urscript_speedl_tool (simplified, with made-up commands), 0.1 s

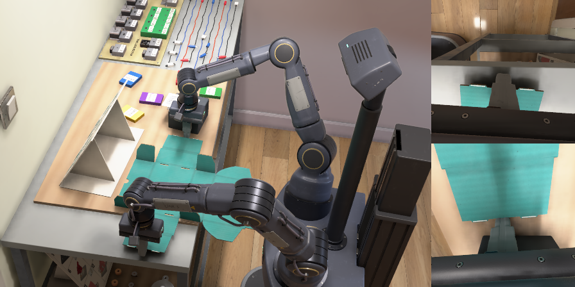R -26 1305 1504, 1 100 2, -98 0 21, 0. L -131 1304 1002, 0 100 -2, -98 0 20, 0. Base. Camera 1330, 4 67 75, 100 -6 0

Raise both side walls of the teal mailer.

right: speedl(in_tool([0.024, 0.003, -0.093, 0.00, 0.00, 0.00]), a=5)
right: rq_move(255)
left: speedl(in_tool([-0.025, -0.001, -0.101, 0.00, 0.00, 0.00]), a=5)
left: rq_move(255)
set_base([0.000, 0.000, 0.00])
